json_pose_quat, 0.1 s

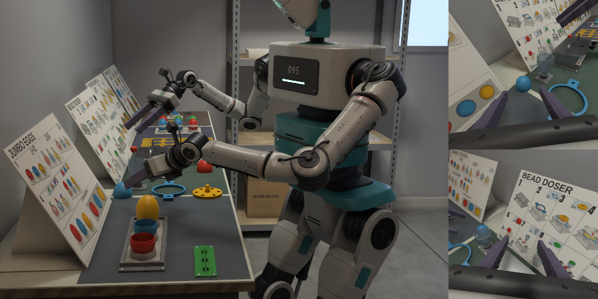R 448 -468 962, 82 8 -57, 9 -100 0, 72. L 541 -186 867, 27 -81 -53, -95 -31 0, 80. Base. Camera 1081 1181 1325, -50 -83 -24, -86 51 1
{"right": {"position": [0.448, -0.468, 0.962], "rotation": [0.022, -0.886, -0.039, -0.461], "gripper": 0.072}, "left": {"position": [0.541, -0.186, 0.867], "rotation": [0.284, 0.708, -0.512, 0.395], "gripper": 0.080}, "base": [0.000, 0.000, 0.000]}

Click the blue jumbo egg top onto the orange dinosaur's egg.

{"left": {"position": [0.545, -0.198, 0.860], "rotation": [0.285, 0.707, -0.513, 0.394]}}
